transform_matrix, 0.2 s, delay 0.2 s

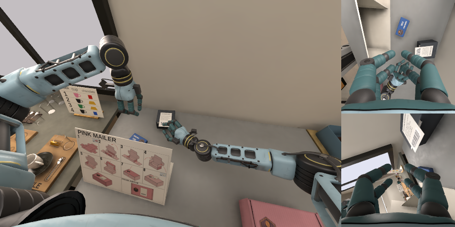R 475 98 970, 56 78 -27, -37 -5 -93, 25, tips 19 -21 131, 19 21 131, -19 21 131, -19 -21 131. L 423 222 1130, 0 0 -100, 100 0 0, 11, tips 18 14 131, 19 -13 131, -19 -14 131, -19 14 131. Base. Camera 130 15 1481, 65 12 -75, 19 -98 0
right matrix: 0.740 -0.373 0.560 0.475 -0.618 -0.050 0.784 0.098 -0.264 -0.927 -0.267 0.970; gripper: 0.025; thumb: 0.019 -0.021 0.131; index: 0.019 0.021 0.131; middle: -0.019 0.021 0.131; ring: -0.019 -0.021 0.131
left matrix: 0.000 1.000 -0.004 0.423 1.000 0.000 -0.003 0.222 -0.003 -0.004 -1.000 1.130; gripper: 0.011; thumb: 0.018 0.014 0.131; index: 0.019 -0.013 0.131; middle: -0.019 -0.014 0.131; ring: -0.019 0.014 0.131
base: 0.000 0.000 0.000

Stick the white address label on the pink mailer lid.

right matrix: 0.740 -0.373 0.560 0.470 -0.618 -0.050 0.784 0.090 -0.265 -0.926 -0.268 0.916; index: 0.019 0.020 0.131
left matrix: 0.000 1.000 -0.005 0.424 1.000 0.000 -0.003 0.222 -0.003 -0.005 -1.000 1.130; gripper: 0.012; index: 0.019 -0.014 0.131
